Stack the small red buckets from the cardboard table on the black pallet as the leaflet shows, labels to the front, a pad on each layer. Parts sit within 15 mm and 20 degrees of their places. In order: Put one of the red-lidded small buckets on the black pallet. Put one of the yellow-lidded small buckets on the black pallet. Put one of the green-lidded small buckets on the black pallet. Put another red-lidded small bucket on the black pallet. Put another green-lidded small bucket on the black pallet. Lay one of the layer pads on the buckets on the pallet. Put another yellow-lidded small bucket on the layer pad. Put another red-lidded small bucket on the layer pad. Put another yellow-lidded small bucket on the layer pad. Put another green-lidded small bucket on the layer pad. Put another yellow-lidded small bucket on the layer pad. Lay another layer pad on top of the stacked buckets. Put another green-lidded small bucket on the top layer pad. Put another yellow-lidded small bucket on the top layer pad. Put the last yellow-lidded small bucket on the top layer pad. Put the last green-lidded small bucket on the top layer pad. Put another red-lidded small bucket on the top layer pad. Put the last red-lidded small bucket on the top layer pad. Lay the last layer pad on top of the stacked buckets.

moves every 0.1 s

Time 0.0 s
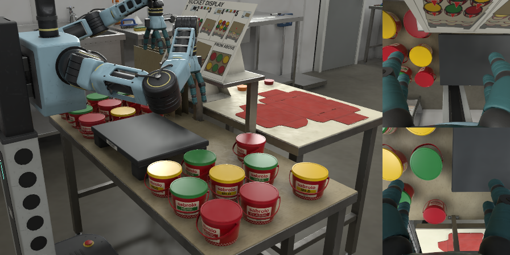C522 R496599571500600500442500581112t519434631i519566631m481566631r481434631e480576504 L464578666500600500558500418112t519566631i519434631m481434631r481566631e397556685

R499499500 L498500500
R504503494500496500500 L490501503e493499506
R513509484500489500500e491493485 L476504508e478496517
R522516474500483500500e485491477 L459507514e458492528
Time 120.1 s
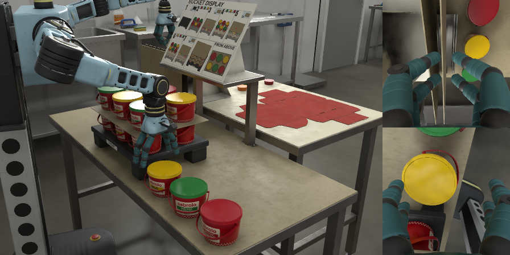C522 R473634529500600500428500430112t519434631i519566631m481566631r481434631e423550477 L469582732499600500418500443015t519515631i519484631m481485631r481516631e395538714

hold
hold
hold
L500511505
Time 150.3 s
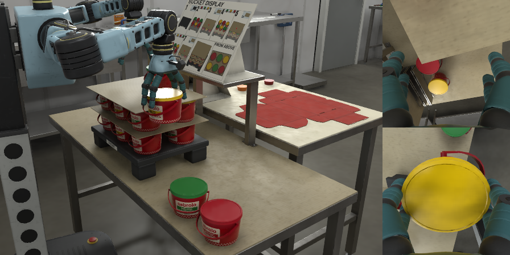C522 R480588539500600500427500432106t520439632i519562632m481562632r481438632e436546476 L443588659502600499405501467112t519565631i519435632m481434631r481566631e387546709

R519452545500504500500i501436495m501436495r501564495 L473528562501506501500e443511520
R523470557500504500500i501436495m501436495r501564495 L477528564501506501500e445509515
R524486565500505500500i502436495m502436495r502564495e563509555 L481528565500506501500e450509510
R520496570500505500500i502436495m502436495r502564495e554507558 L485527566500505501500e457507506
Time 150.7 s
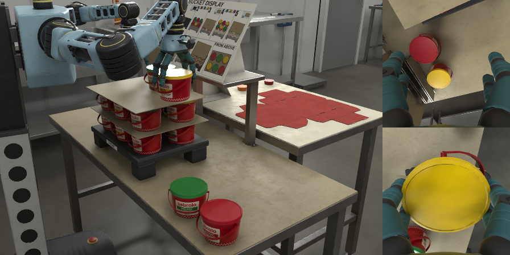C522 R488579557499600500423499436106t520439632i519562632m481562632r481438632e456550490 L436598680501600499403500474112t519565631i519435632m481434631r481566631e369549714

R514500572500505499500i502436495m502436495r502564495e546497558 L489527566501505500500
R508502573500504499500t498540502i502436495m502436495r502564495e537489558 L491528565501505500500e478502501
R503503572500504499500i502436495m502436495r502564495e531487558 L493531563501506500500e480506500
R499503566501504499500i502436495m502436495r502564495e524490554 L494536560501506499500
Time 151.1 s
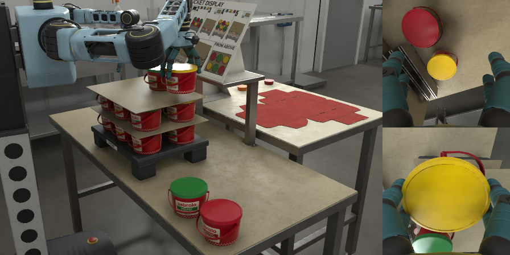C522 R491581581499600499420499440106t520439632i519562632m481562632r481438632e469548509 L433607701500600499402500480112t519565631i519435631m481434631r481566631e358551715

R497502557501503499500i502436495m502436495r502564495e517490547 L496542556501506499500
R496500538501502499500i502436495m502436495r502564495 L496549548501506499500
Ri502436495m502436495r502564495 L497554539501506500500
R498498505i502436495m502436495r502564495 L497554526501505500500
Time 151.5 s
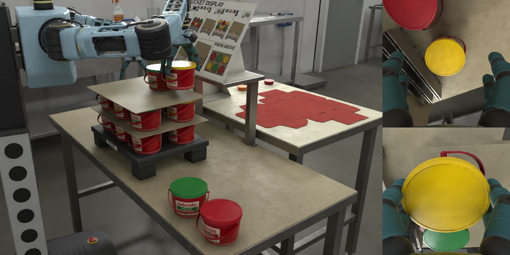C522 R490581594500600499419499442106t520439632i519562632m481562632r481438632e474545522 L432624718500600498401500487112t519565631i519435631m481434631r481566631e356554715

Ri502436495m502436495r502564495 L498549515501504499500
Ri502436495m502436495r502564495 L499534506501503499500
Ri502436495m502436495r502564495
Ri502436495m502436495r502564495
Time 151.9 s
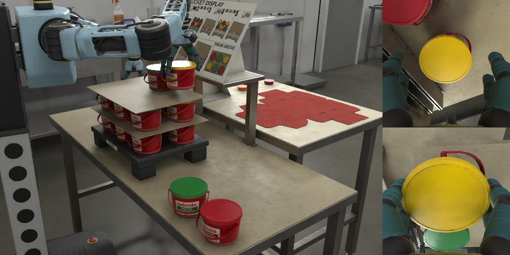C522 R490582594500600499419500442106t520439632i519562632m481562632r481438632e474545522 L432635720500600499400500491112t519565631i519435631m481434631r481566631e358558714

Rt498541502i502436495m503436495r502564495
Ri503436495m503436495r503564495
Ri503436495m503436495r503564495
R499502498i503436495m503436495r503564495 L499506503501500500500
R500509498501500499500i503436495m503436495r503564495 L499518511
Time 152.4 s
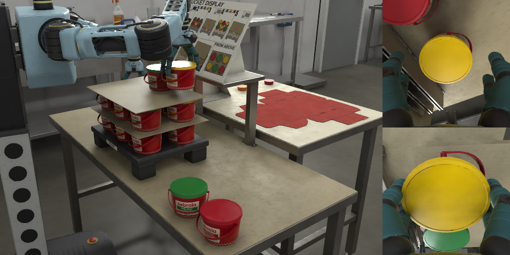C522 R490582594500600500419500442106t520439632i519562632m481562632r481438632e474545521 L432636721500600500400500491112t519565631i519435631m481434631r481566631e358558714

R500515498i503436495m503436495r503564495 L499530515
R500518498i503436495m503436495r503564495 L499539513
R499517499i503436495m503436495r503564495 L500539507e514512497
R499514499t497541502i503436495m503436495r503564495 L499534503e512511497
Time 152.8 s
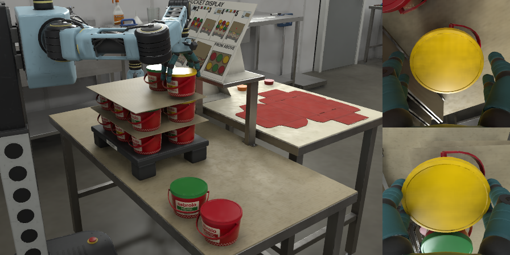C522 R490588594501600500419501442106t520439632i519562632m481562632r481438632e474548520 L432648725500600499400500491112t519565631i519435631m481434631r481566631e362562714

R498509499i503436495m503436495r503564495 L499524500e510507498
R498504498i503436495m503436495r503564495 L499513499
Ri503436495m503436495r503563495
Ri503436495m503436495r503563495 Lt499500500r500499500
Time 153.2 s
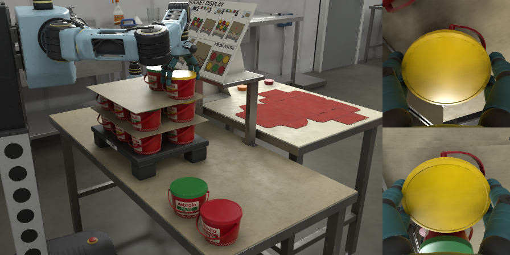C522 R490590593501600500419501442106t519439632i519562632m481562632r481439632e473549520 L432653725500600500400500491112t519566631i519434631m481433631r481567631e364563713

Ri503436495m503436495r503563495
Ri503436495m503436495r503563495
R499500499t499531504i503451501m503451501r502548501 Lt500493502i500510503m500511503r500489503
Rt499510503i501484504m501484504r501516504 Lt500476505i500535506m500536506r500464506
Rt500499500i500501500m500501500r500499500 Lt500460504i500559500m500559500r500441501
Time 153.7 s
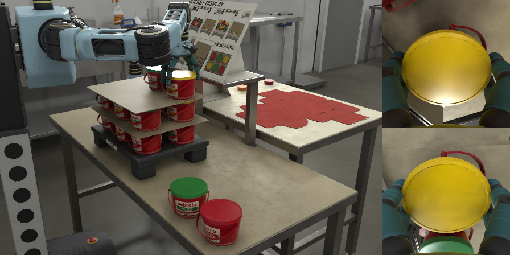C522 R490590593500600500419500442108t519439632i519563632m481563632r481438632e473549520 L432653725500600500400500491111t519563631i519437632m481437632r481564631e364563713

Rt500498500r500498500 Lt500456502i500565495m500565495r500434496
Li500564495
Ri500498501m500498501
R499497500 L499498499
R500484500i500497502m500497502r500503502 L499486499500499500500
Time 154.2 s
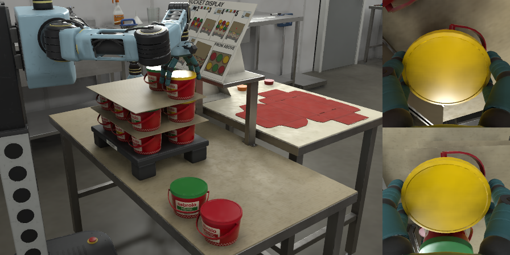C522 R490590593500600500419500442112t519435631i519566631m481566631r481434631e473549520 L432653725500600500400500490105t520560632i519439632m481439632r481561632e364563713

R501469498t499503502r500504502 L500470499
R507458487500496500500i500496502m500496502 L500449500500496500500
R515461473500492500500t500501500i500498500m500498500r500501500e494478486 L499434498500494500500
R525481459500488500500t500498499i500501499m500501499r500499499e490485474 L499427498500492500500
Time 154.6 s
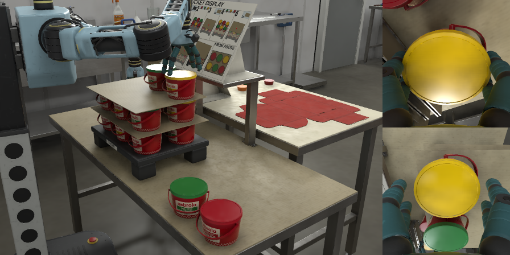C522 R492580591500600500421500439109t518437633i519562633m481563633r481437633e473545519 L432641726500600500401500487105t520560632i519439632m481439632r481561632e360559714

R531504450500486500500t500497499i500503499m500503499r500498499 L500425498500492500500
R533525446500486500500t500497499i500503499m500503499r500497499 L500425498500492500500
R532536445500486500500 L500426497500492500500
R527540444500486499500i500501499 L499427494500491500500
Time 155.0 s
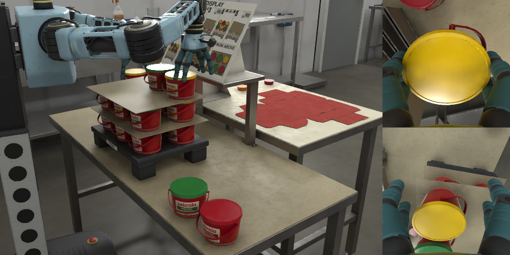C522 R503584575500600501432500427112t518434631i519565632m481565632r481435631e468545507 L432617725501600500403501478105t520560632i519439632m481439632r481561632e356553715

R522541443500486499500 L498428487500491500500
R515541441500486499500 L497432476500491501500
R510541439499486499500 L496438464500492501500
R504540437499486499500 L495448452500492501500
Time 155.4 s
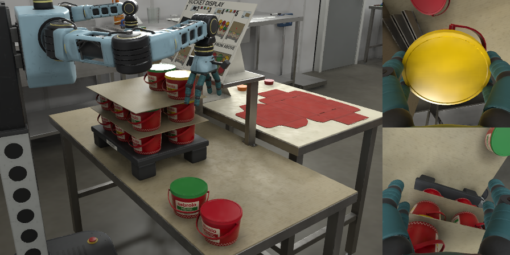C522 R510598556500600501444501417112t518434631i519566631m481566631r481434631e461550496 L431595719500600500405500468105t520560632i519439632m481439632r481561632e355549715

R499539436499486500500 L494458443500492500500e505488499
R493538436500486500500 L493468436500491500500
R489537437500486500500 L491477432500491500500
R487537437500486499500 L491484430499492501500
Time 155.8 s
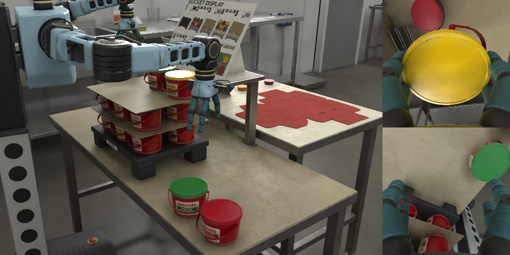C522 R509611535500600501459501409112t518434631i519566631m481566631r481434631e450552485 L430584700500600501409501459105t520560632i519439632m481439632r481561632e356546715

R485537438500486499500 L491489429499492501500
R485540440500486500500 L492493429499492501500
R485541443499487500500 L491496428499492500500t498460502i501563495m501563495r501436495
R487543453499488500500 L491498428499492500500i501563495m501563495r501436495
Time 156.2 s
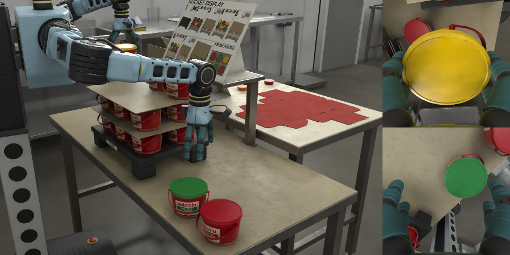C522 R505624515500600501474501403112t518434631i519566631m481566631r481434631e440551478 L428581676500600501413501450105t520560632i519439632m481439632r481561632e364545714

R490540464499489499500 L491498428499491500500i501563495m501563495r501436495
R493528478 L491498428499491500500i501563495m501563495r501436495e549489488
L491498429499492500500i502563495m502563495r502436495e552487484
R498504497500499500500 L491498429499492500500i502563495m502563495r502436495e555484478
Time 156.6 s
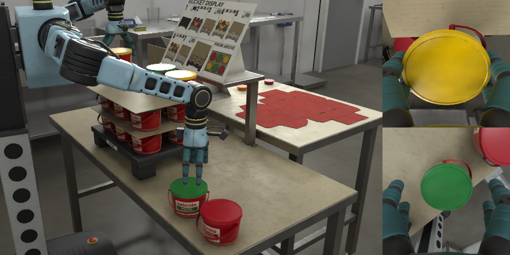C522 R502635506500600500483500401112t518434631i519566631m481566631r481434631e437551477 L426581653500600502419501442105t520560632i519439632m481439632r481561632e380542711

L490499430499492500500i502563495m502563495r502436495e557485472
L491498436499492500500i502563495m502563495r502436495e552485470
L492498445499494500500i502563495m502563495r502436495e545488469
L494498463499496500500i502563495m502563495r502436495e529491478
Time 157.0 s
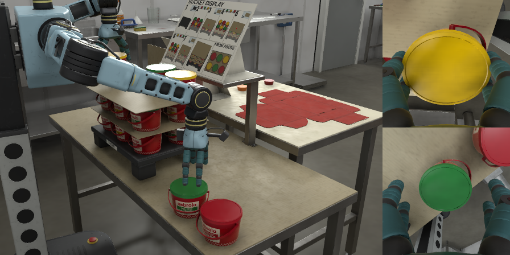C522 R502635506500600500484500401112t518434631i519566631m481566631r481434631e438551477 L424581631500600502424501435105t520560632i519439632m481439632r481561632e397537702

Lt498459502i502563495m502563495r502436495e514495489
Li502563495m502563495r502436495
Li502563495m502563495r502436495
L498498500499500500500i502563495m502563495r502436495
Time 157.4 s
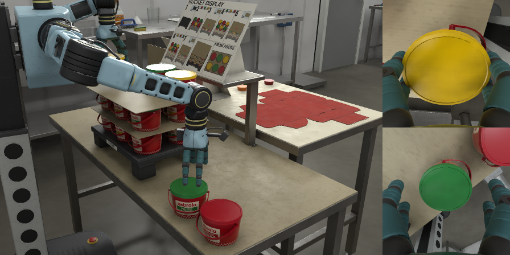C522 R502635506500600500483500401112t518434631i519566631m481566631r481434631e438551477 L423581627500600501425500434105t519560632i519439632m481439632r481561632e401535699

Li502563495m502562495r502436495
Li502563495m502562495r502436495
Li502563495m502562495r502436495
L498498501i502563495m502562495r502436495
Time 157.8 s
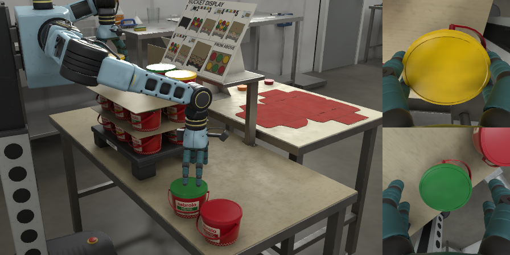C522 R502635506500600501483500401112t518434631i519566631m481566631r481434631e438551477 L423581626500600500425500434105t519560632i519439632m481439632r481561632e401535699

Li502563495m502562495r502436495
Li502563495m502562495r502436495
R499499501 Li502563495m502562495r502436495
Li502563495m502562495r502436495
Li502563495m502562495r502436495
Li502563495m502562495r502436495
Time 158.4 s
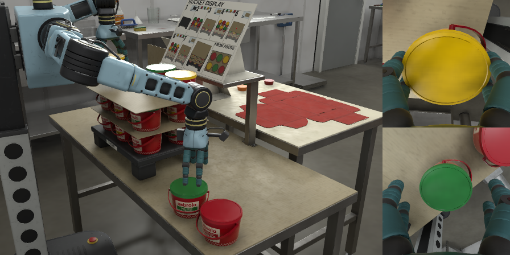C522 R502635506500600501483500401112t518434631i519566631m481566631r481434631e438551477 L423581627500600500425500434105t519560632i519439632m481439632r481561632e401536699

R494505502 L498502501i502563495m502562495r502436495
R486516504500500499500 L498510501i502563495m502562495r502436495
R482529504 L498517501i502563495m502562495r502436495
R484538503 L498520501500500499500i502563495m502562495r502436495
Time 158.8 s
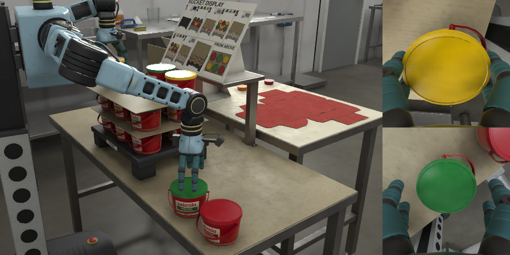C522 R499641507500600500483500401112t518434631i519566631m481566631r481434631e437551477 L423585627500600500425500434105t519560632i519439632m481439632r481561632e401537699

R490539502 L498518501i502563495m502562495r502436495
R494534501 L498514500i502563495m502562495r502436495
R497524500 L498509500i502563495m502562495r502436495
Li502563495m502562495r502436495
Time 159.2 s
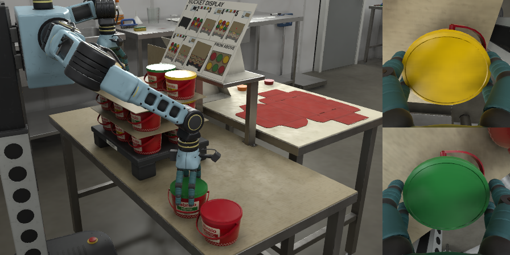C522 R497652507500600501483501401112t518434631i519566631m481566631r481434631e440553478 L423590627500600500425500434105t519560632i519439632m481439632r481561632e401540700

L498501501i503563495m503562495r503436495
Li503563495m503562495r503436495
Li503563495m503562495r503436495
Rr500501500 Li503563495m503562495r503437495
Rt500507502i500489503m500489503r500511503 L499501500t498469503i502549501m502548501r502451501
Rt500524506i500464506m500465506r500536506 Lt499490502i501516503m501516503r501484503
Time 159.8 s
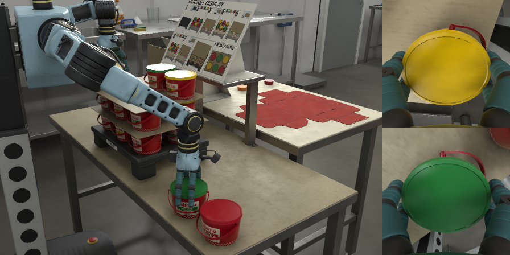C522 R497653507500600501483501401112t519435631i519564631m481565631r481435631e441554479 L422591627500600501425501434106t519560632i519439632m481439632r481561632e401540700

Rt500539505i500441500m500441501r500559501 Lt500501500i500499500m500499500r500501500
Rt500544503i500435495m500434496r500565496 Lt500503500i500499500m500498500r500502500
Rr500564495
Rt499541502i500436494r500564495
R499499500 L499497501t500498501
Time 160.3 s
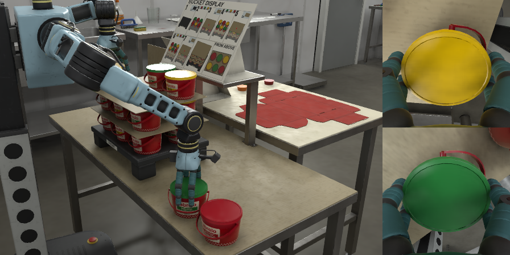C522 R497652507501600501483501401106t520439632i519561632m481562632r481439632e441554478 L422591627500600500425500434112t519565631i519435631m481434631r481566631e401540700

R499487500499500500500 L499485501i500503502m500503502r500497502
R499471500499501500500 L499470503i500504502
R499451501500504500500 L501457515t500497502i500504502m500504502
R498435501500507500500 L502456531500501500500t500499501i500501501m500501501
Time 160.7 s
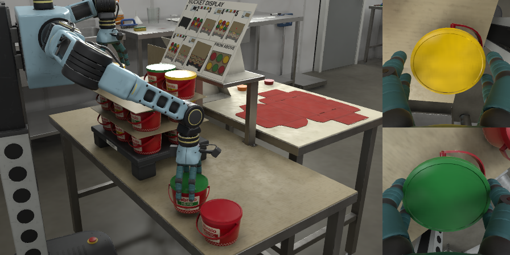C522 R498646507500600500482500402105t520440632i519561632m481562632r481439632e438551477 L423583628500600500425501434109t519563632i519438633m481437633r481563633e399537700

R498428502500509500500 L505470549500502500500t500502499i500498499m500499499r500501499
R499426502500510500500e481492491 L508487562500503500500i500497499m500497499r500502499
R499427501500510500500 L510504569500503500500t500503499r500503499
R499428501500511501500 L511515571i500498499m500498499r500502499
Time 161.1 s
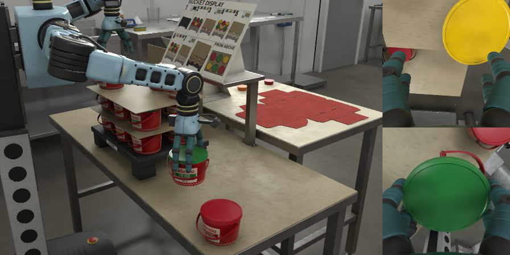C522 R497623507501600500471500404105t520440632i519561632m481562632r481439632e431548474 L426576645501600499423500436112t519565631i519436632m481435632r481565632e385539709

R497428504500511501500 L510522569501502500500i500498499
R493430509500511501500 L510526568501503500500t499500500e456516513
R487433519500510500500 L510531567e461515509
R482439529500510500500 L511535566501503500500e467513506
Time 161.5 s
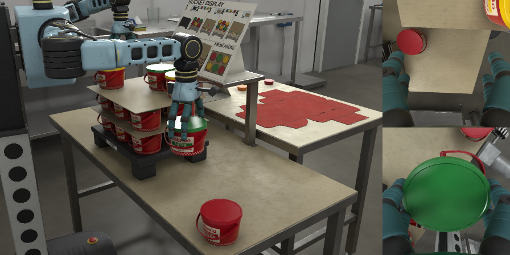C522 R496600510501600500460500409105t520440632i519561632m481562632r481439632e428546473 L430584667500600499422499438112t519566631i519434631m481434631r481566631e370545714

R476448540500510501500 L512540562
R471457548500511501500t498540502i501436494m501436495r501563495 L513544559502503499500
R468467553500511501500i501436494m501436495r501563495 L514550553
R466475556500511501500i501436494m501436495r501563495 L515555547502503499500
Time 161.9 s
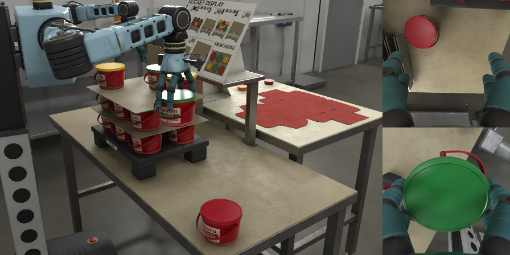C522 R487586524501600500449500414105t520440632i519561632m481561632r481439632e431546474 L435598687500600499420499440112t518566631i519434631m481434631r481566631e363550715

R464483558500510501500i501436494m501436495r501563495 L515560539
R463489560500510501500i502436494m502436495r502563495 L516564531501503499500
R462493561500510501500i502436494m502436495r502563495 L517568522501503499500
R462495561501510501500i502436494m502436495r502563495 L520568514e524519495
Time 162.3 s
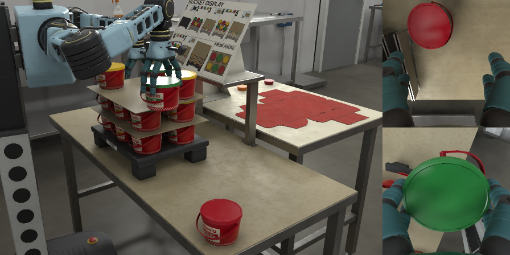C522 R476582543501600499439499421105t520440632i519561632m481561632r481439632e441547479 L441618698500600499418499442112t518566631i519434631m481434631r481566631e366555714

R462497561501510501500i502436494m502436495r502563495e545502532 L527564503501502499500
R462498560501510501500t498540502i502436494m502436495r502563495e547500538 L533553492
R462498560501510501500i502436494m502436495r502563495e549498547 L535530480
R462498560500511500500i502436494m502436495r502563495e549496555 L532508473
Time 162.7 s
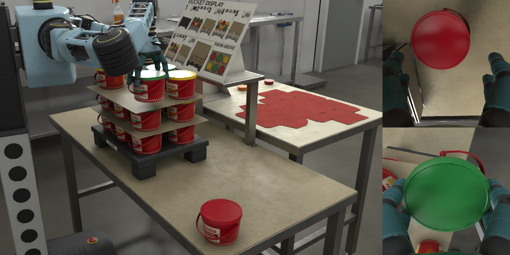C522 R464582563500600499430499428105t520440632i519561632m481561632r481439632e456547490 L451636697499600499417499444112t518566631i519434631m481434631r481566631e378562711

R462498560501511500500i502436494m502436495r502563495e545493562 L521496478
R462497560501511500500i502436494m502436495r502563495 L510495487
R461497561501510501500i502436494m502436495r502563495
R462498560501510501500i502436494m502436495r502563495
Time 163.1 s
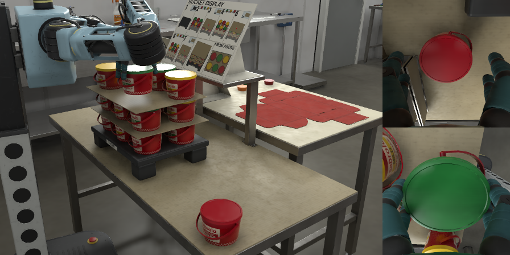C522 R452581583500600499422500438105t520440632i519561632m481561632r481439632e470545512 L456635692500600500417500444112t518566631i519434631m481434631r481566631e384562709

R465498555501509501500i502436494m502436495r502563495
R470498546501508500500i502436494m502436495r502563495
R479498530i502436494m502436495r502563495
R488498515501503500500i502436494m502436495r502563495
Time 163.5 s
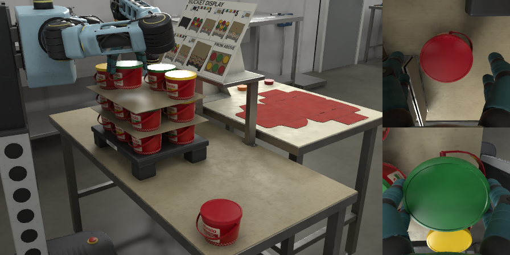C522 R442582599500600499416499445105t520440632i519561632m481561632r481439632e475542532 L456635692500600500417500444112t518566631i519434631m481434631r481566631e383562709

Rt498540502i502436494m502436495r502563495
Ri502436494m502436495r502563495
Ri502436494m503436495r503563495
Ri503436494m503436495r503563495
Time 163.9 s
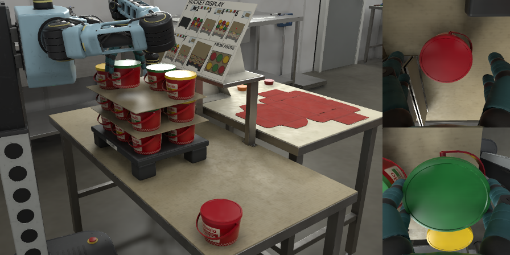C522 R441582600500600500416499446105t519440632i519561632m481561632r481439632e476542534 L456635692500600500417500444112t518566631i519434631m481434631r481566631e383562709

Ri503436494m503436495r503563495
R499499499i503436494m503436495r503563495 L499501500
R500505499i503436494m503436495r503563495 L496512505
R500512498i503436494m503436495r503563495 L492524510
R500517498i503436494m503436495r503563495 L492536511
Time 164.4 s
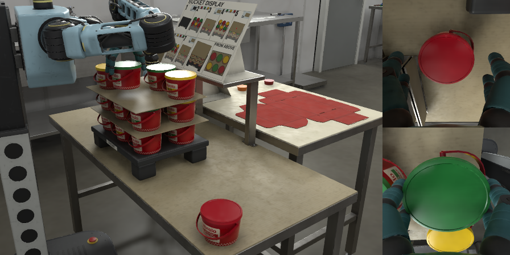C522 R442583600500600500416500446105t519440632i519561632m481561632r481439632e476543534 L456638693500600500417500444112t518566631i519434631m481434631r481566631e383563709

R500518498i503436494m503436495r503563495 L493541508
R499515499i503436494m503436495r503563495 L496537504
R499511499i503436494m503436495r503563495 L498529501
R499506498i503436494m503436495r503563495 L499517499
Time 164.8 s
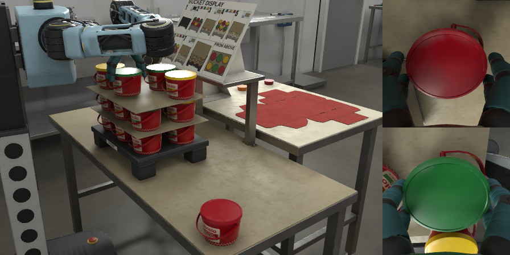C522 R442589600500600499416499446105t519440632i519561632m481561632r481439632e476546533 L454651696500600500417500444112t518566631i519434631m481434631r481566631e383568708

R499502499i503436494m503436495r503563495 L499508499
Ri503436494m503436495r503563495
Ri503436494m503436495r503563495
Ri503436494m503436495r503563495
Ri503436494m503436495r503563495 Lt501500500
R499500499t498520504i502467504m502467504r502532504 Lt500485504i500523505m500523505r500477505
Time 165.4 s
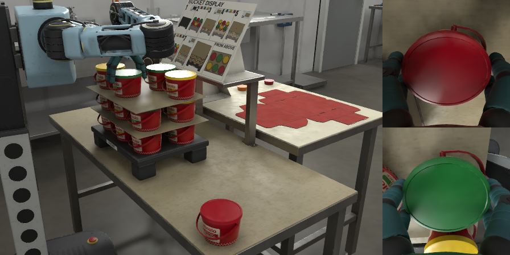C522 R442590600500600500416500446105t519440632i519561632m481561632r481439632e476547533 L454653695500600500417500444112t518566631i519433631m481433631r481567631e384569707

Rt500499500i500499500m500499500r500499500 Lt500469505i500548504m500548504r500452504
Rt500498500i500502500m500502500r500498500 Lt500456503i500566496m500567496r500433496
Lt500458502i500564495
Rt500501501i500500501m500499501 Lr500436495
